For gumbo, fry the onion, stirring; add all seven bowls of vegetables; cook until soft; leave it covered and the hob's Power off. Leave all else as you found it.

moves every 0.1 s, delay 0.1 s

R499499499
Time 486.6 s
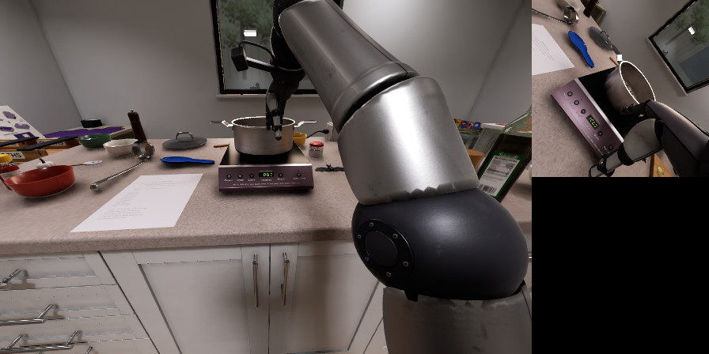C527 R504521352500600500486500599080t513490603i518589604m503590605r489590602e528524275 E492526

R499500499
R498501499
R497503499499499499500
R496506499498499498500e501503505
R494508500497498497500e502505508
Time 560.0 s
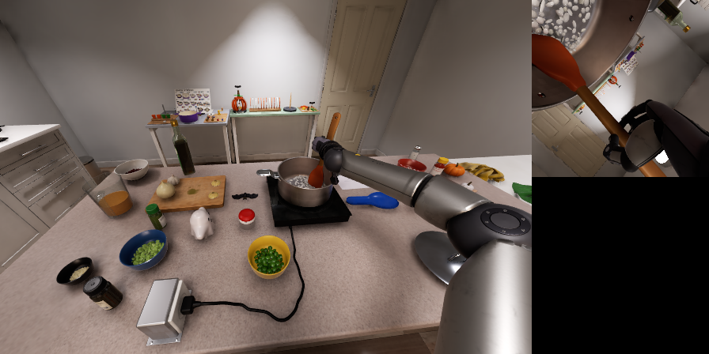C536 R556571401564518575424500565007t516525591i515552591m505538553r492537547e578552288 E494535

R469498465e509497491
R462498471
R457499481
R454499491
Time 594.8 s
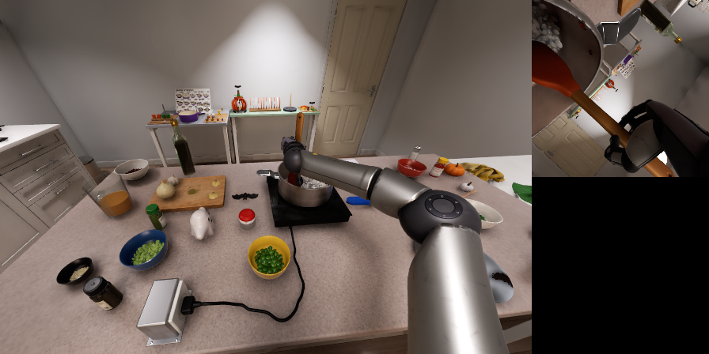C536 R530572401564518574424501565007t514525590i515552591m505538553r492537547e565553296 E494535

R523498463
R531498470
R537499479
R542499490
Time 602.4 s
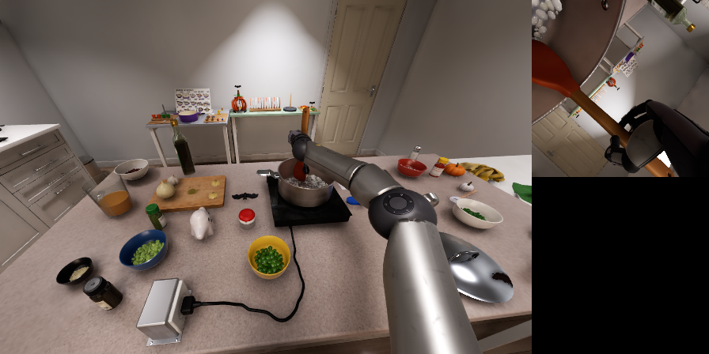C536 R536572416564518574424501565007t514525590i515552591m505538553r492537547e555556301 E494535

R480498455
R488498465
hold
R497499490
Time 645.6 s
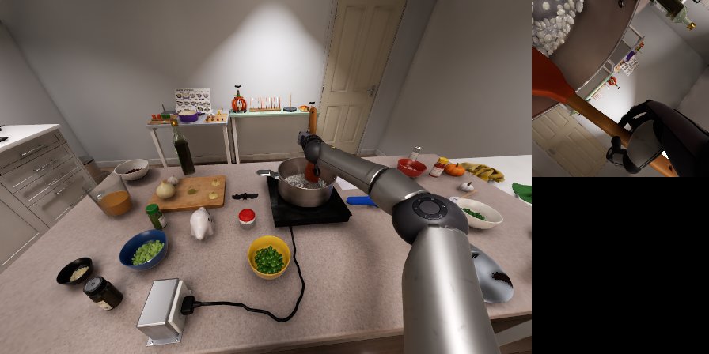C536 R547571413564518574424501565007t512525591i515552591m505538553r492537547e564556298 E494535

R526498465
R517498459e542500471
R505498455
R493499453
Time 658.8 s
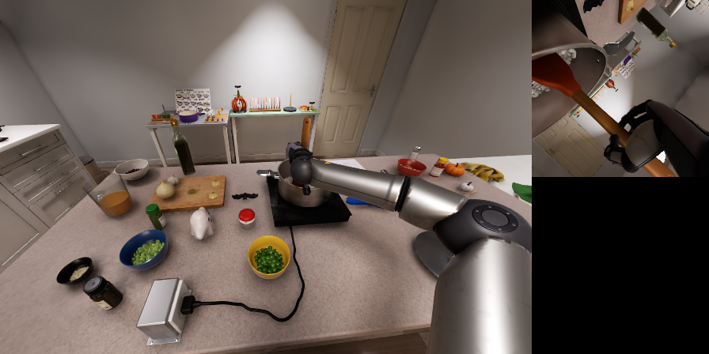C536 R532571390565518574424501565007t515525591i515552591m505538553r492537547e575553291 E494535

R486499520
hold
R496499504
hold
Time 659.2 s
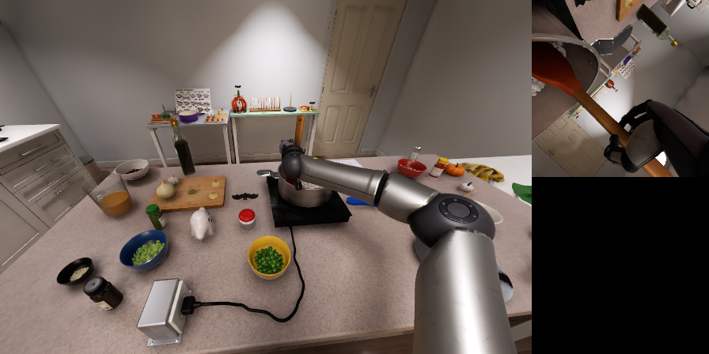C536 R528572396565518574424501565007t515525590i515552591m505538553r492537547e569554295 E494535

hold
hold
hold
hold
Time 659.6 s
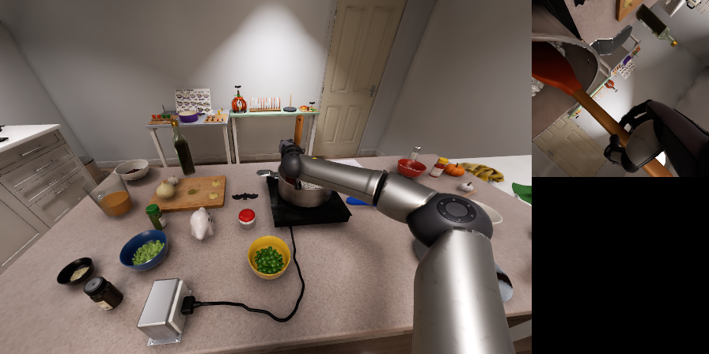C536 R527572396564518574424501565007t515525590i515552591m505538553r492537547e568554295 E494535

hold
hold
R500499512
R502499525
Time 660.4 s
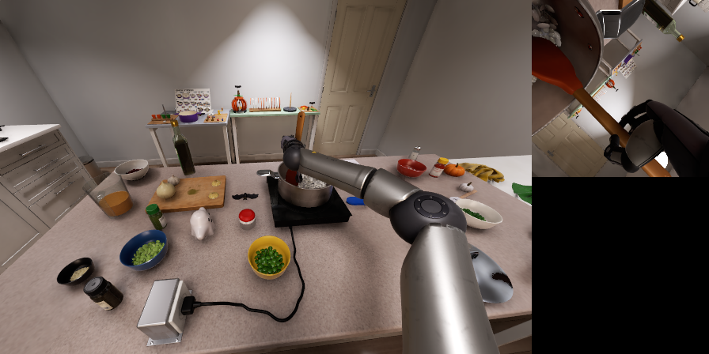C536 R530572405565518574424501565007t515525590i515552591m505538553r492537547e563555298 E494535

R540498521
R544498512
R545498499e525505491
R542498489
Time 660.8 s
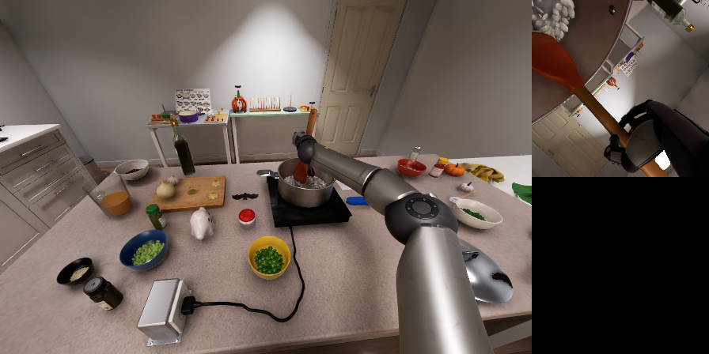C536 R543572414564518574424501565007t515525590i515552591m505538553r492537547e562557299 E494535

R537498477
R530498469
R520498460
R510499455
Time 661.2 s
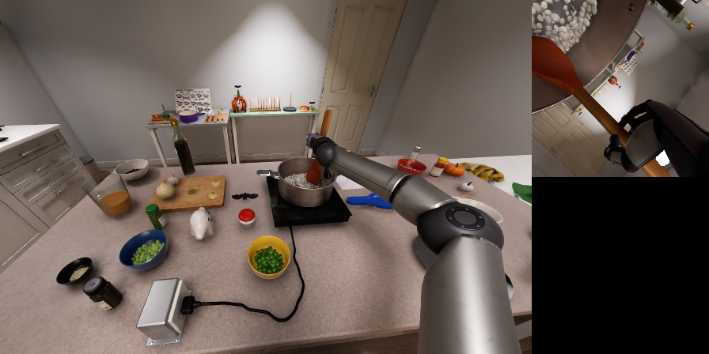C536 R554571408564518574424501565007t515525590i515552591m505538553r492537547e573558294 E494535

R499498452
R489498452
R478498454
R469499458
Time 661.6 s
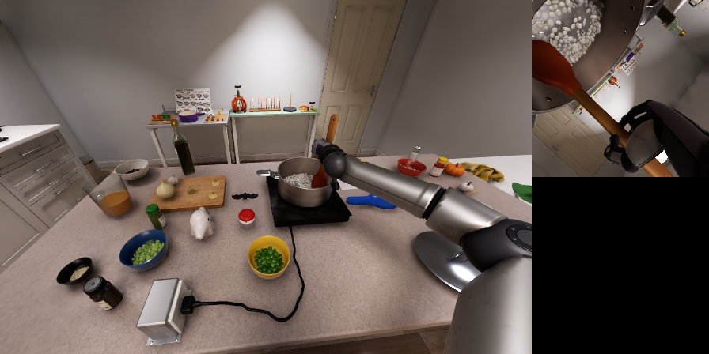C536 R555571396564518575424501565007t515525590i515552591m505538553r492537547e584557285 E494535

R462499465e501498498
R457499473
R453500484
R453500495
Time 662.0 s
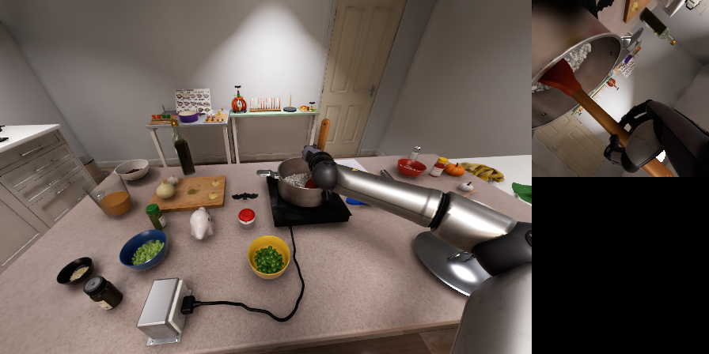C536 R543571384564518575424501565007t515525591i515552591m505538553r492537547e586556283 E494535

R454500506
R459499517
R467500527
R476499535
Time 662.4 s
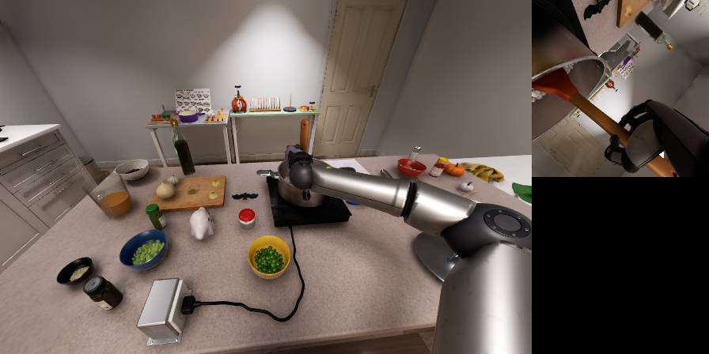C536 R530571386565517574424501566007t514525591i515552591m505538553r492537547e578553289 E494535

R488499540
R499499542e475509517
R510499541
R519499538
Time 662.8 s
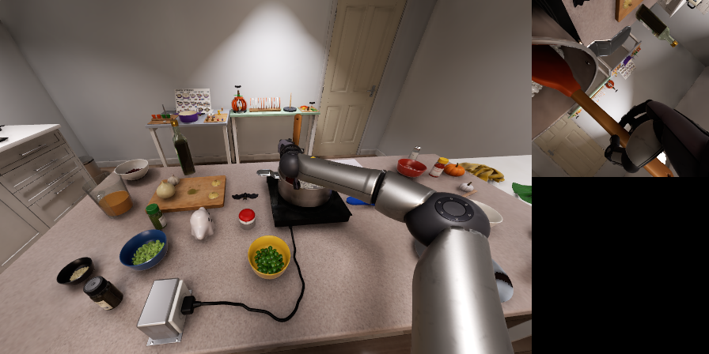C536 R527571398565518574425501566007t514525591i515552591m505538553r492537547e568554295 E494535

R526499531
R531498524
R534498515
R535498507
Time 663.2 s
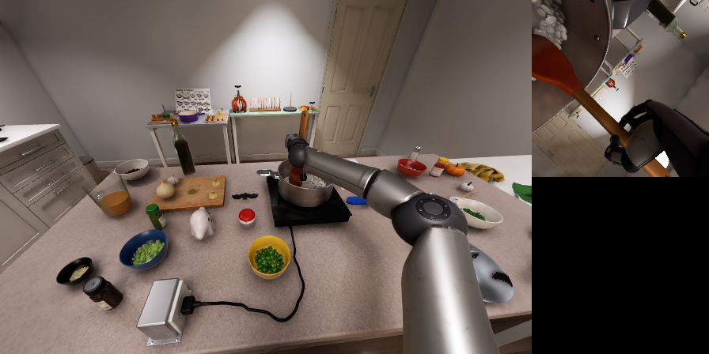C536 R535572408564518574424501565007t514525590i515552591m505538553r492537547e564556298 E494535

R533498498
R529498490
R522498483
R517498478
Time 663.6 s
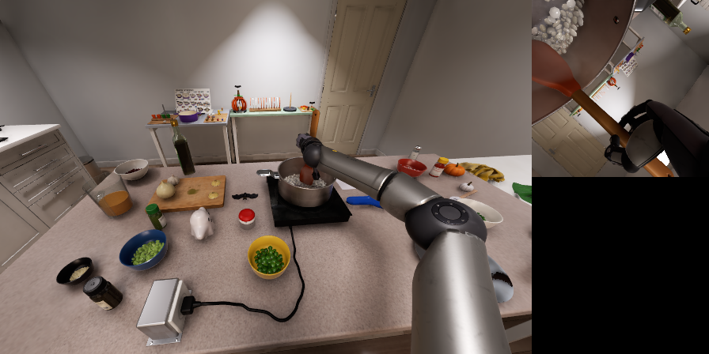C536 R545571408564518574424501565007t515525590i515552591m505538553r492537547e569557296 E494535

R510498475
R504498474
R498499474e518502488
R492499476
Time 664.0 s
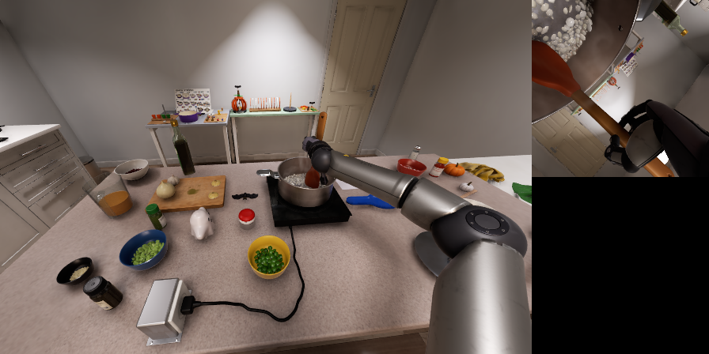C536 R548571402564518574424501565007t515525590i515552591m505538553r492537547e577556291 E494535

R488499478
R485499481
R483499485
R481499489
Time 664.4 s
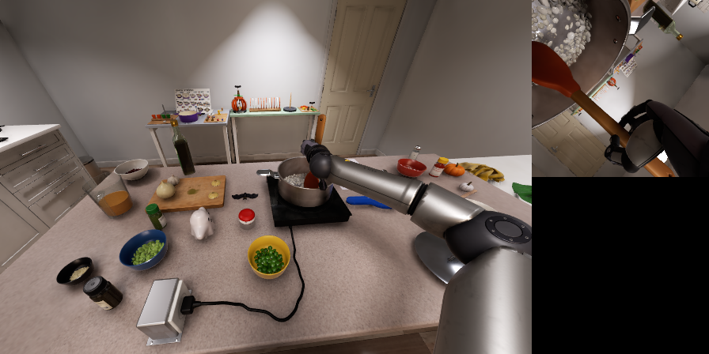C536 R545571395564518575424501565007t515525590i515552591m505538553r492537547e580557289 E494535

R481499493
R482498497
R483499501
R485499504
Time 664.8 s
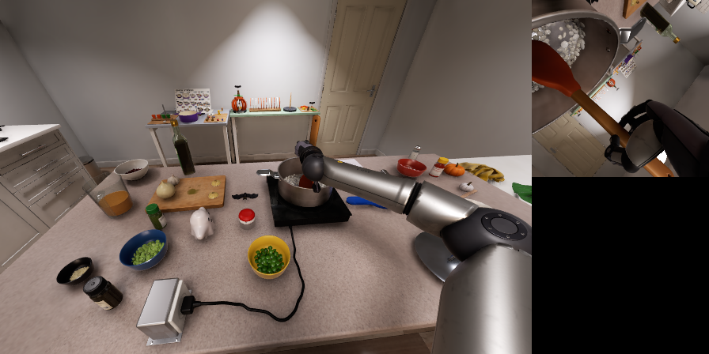C536 R540571393564518574424501565007t515525590i515552591m505538553r492537547e579556289 E494535

R487499507
R489499509
R491499511
R494499513
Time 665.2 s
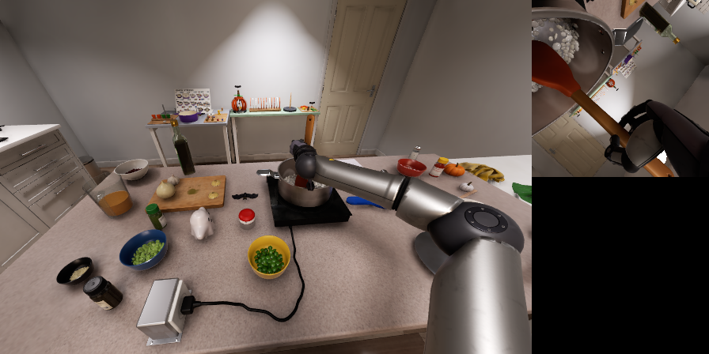C536 R536571395564518574424501565007t515525590i515552591m505538553r492537547e575555292 E494535

R498499514
R501499515
R505499515
R508499515
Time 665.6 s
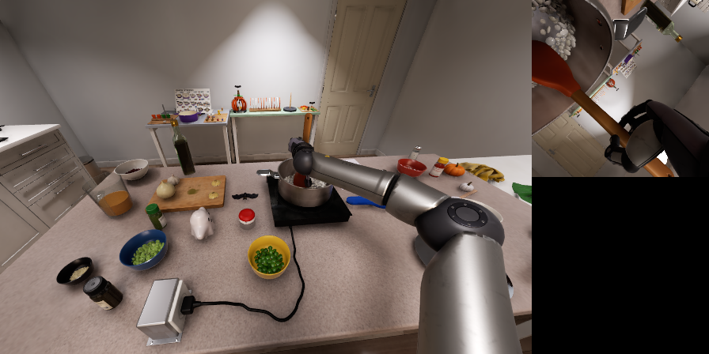C536 R536571400564518574424501565007t515525590i515552591m505538553r492537547e572555294 E494535

R511499513
R514498512
R517498509
R520498505
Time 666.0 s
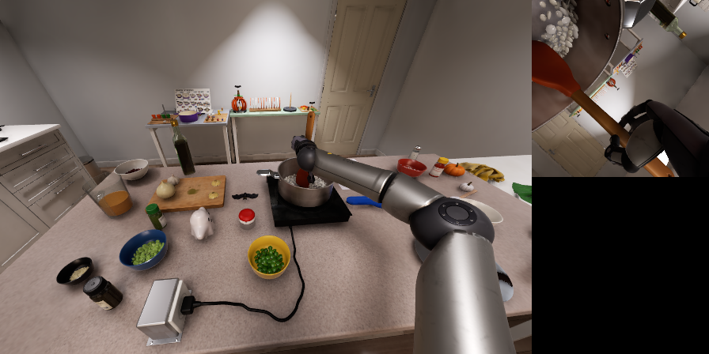C536 R540571405564518574424501565007t515525590i515552591m505538553r492537547e570556295 E494535

R521498500
R521498494
R520498488t502522487i505477482
R518498482e523504487
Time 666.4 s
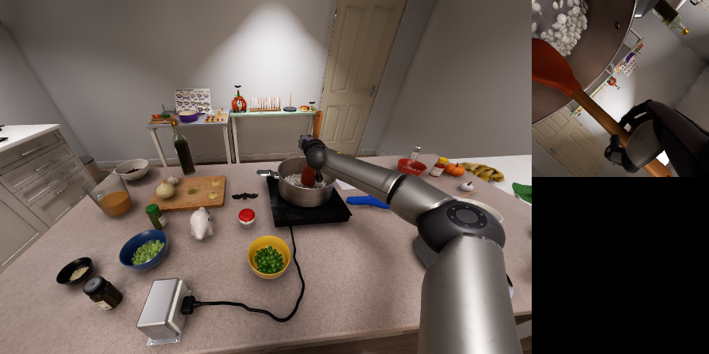C536 R546571405564518574424501565007t515525590i515552591m505538553r492537547e573556294 E494535

R513499476
R508498472
R500498468
R493498466
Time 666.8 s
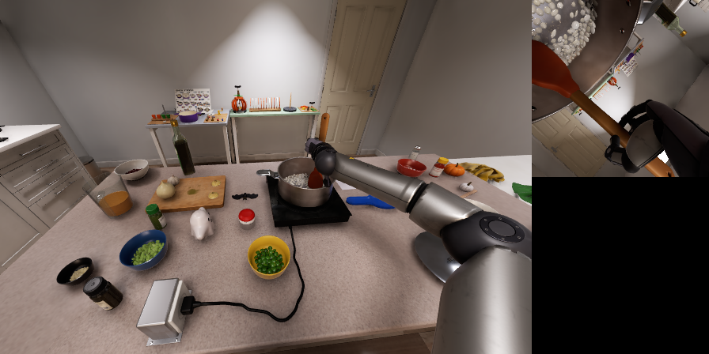C536 R550572400564518574424501565007t514525591i515552591m505538553r492537547e580557289 E494535

R484499465
R477499467
R469499472
R464499478
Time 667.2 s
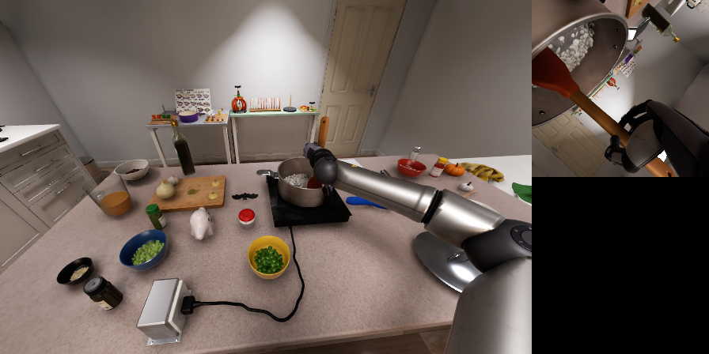C536 R546571388564518575424501565007t514525591i515552591m505538553r492537547e585557285 E494535

R459499487
R457499496
R458500507
R462500517e467498523
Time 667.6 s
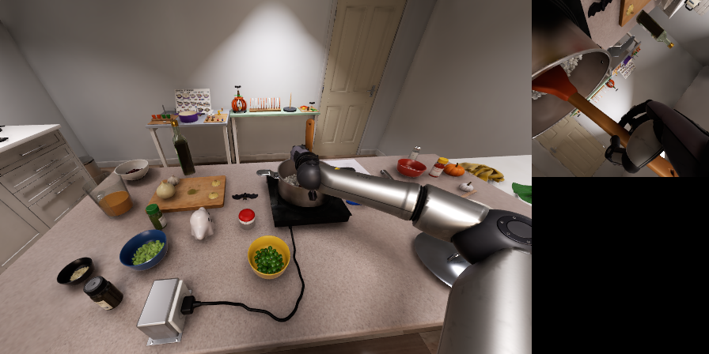C536 R534571385564518574424501565007t513525591i515552591m505538553r492537547e581555287 E494535

R470499528
R478499534
R487499528
hold
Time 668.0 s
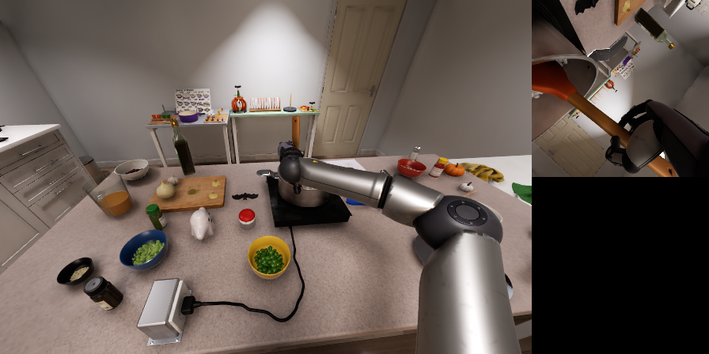C536 R526572392565518574424501566007t513525591i515552591m505538553r492537547e570554294 E494535

hold
hold
hold
hold
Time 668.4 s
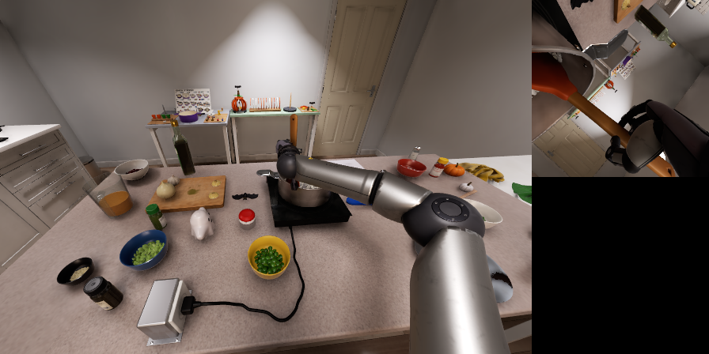C536 R525572396564518574424501565007t513525591i515552591m505538553r492537547e567554296 E494535

hold
hold
hold
hold
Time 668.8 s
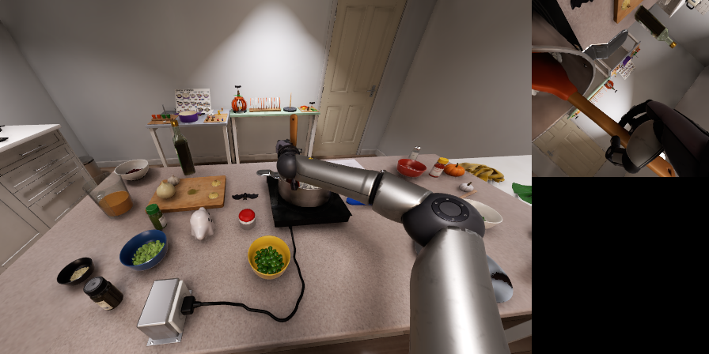C536 R525572396564518574424501565007t513525591i515552591m505538553r492537547e567554296 E494535

hold
R502499514
R507499528t505523486
R515499539
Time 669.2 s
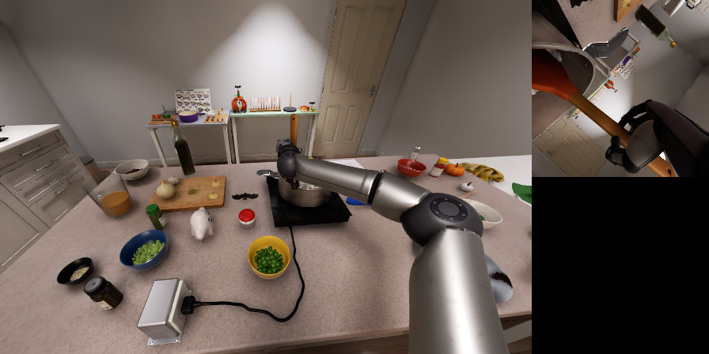C536 R525572398564518574424501565007t513525591i515552591m505538553r492537547e567555296 E494535

R523499541
R531499536
R538498529
R543498519e508510500
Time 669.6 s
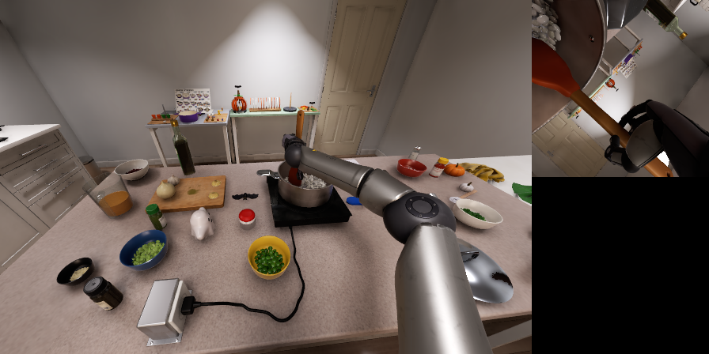C536 R532572410565518574424501565007t514525591i515552591m505538553r492537547e562557299 E494535

R545498510
R545498499
R542498489
R537498477
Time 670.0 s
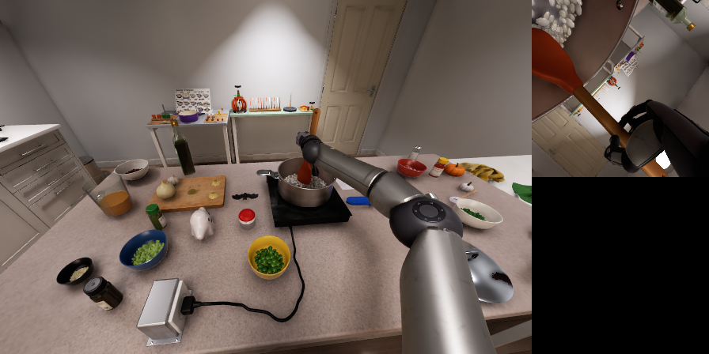C536 R544572414564518574424501565007t515525591i515552591m505538553r492537547e565559299 E494535

R530498468
R520498460
R511498455
R499498453
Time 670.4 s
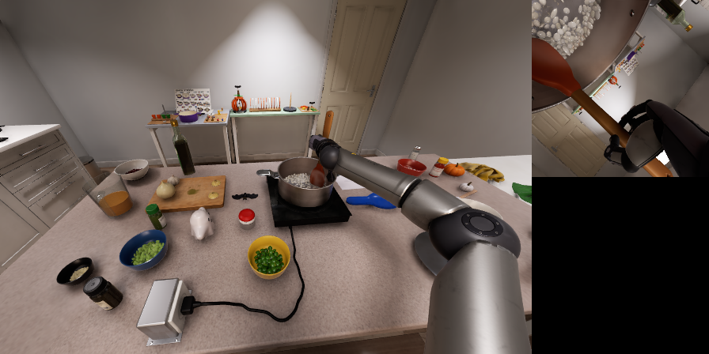C536 R555572405564518575424501565007t515525591i515552591m505538553r492537547e577558292 E494535

R489499452
R477499455e518501483
R468499461e509501491
R461499470
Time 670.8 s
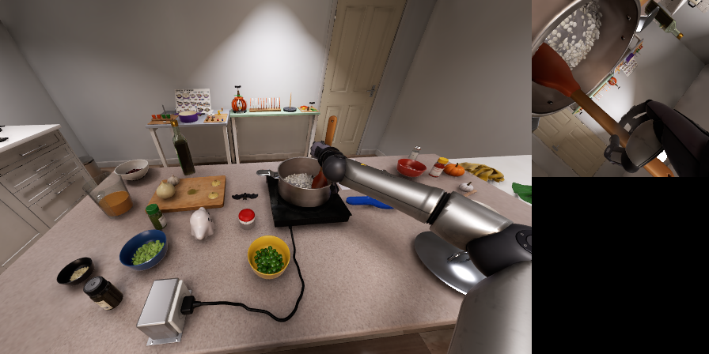C536 R552572391564518575424501565007t515525591i515552591m505538553r492537547e586558284 E494535

R457499480
R456499491
R458499500
R463499510
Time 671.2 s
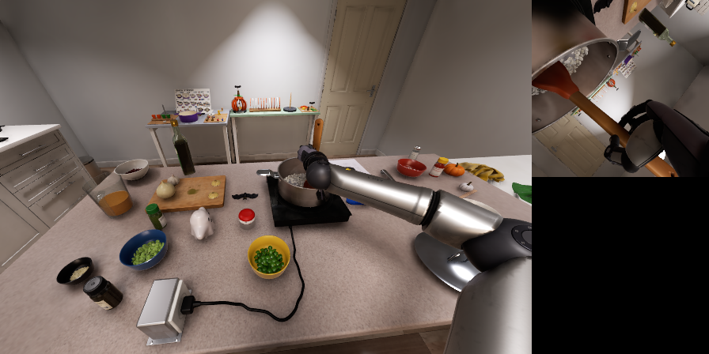C536 R540571385564517575424501565007t515525591i515552591m505538553r492537547e584557285 E494535

R469500518
R477499525
R485499530
R494499531
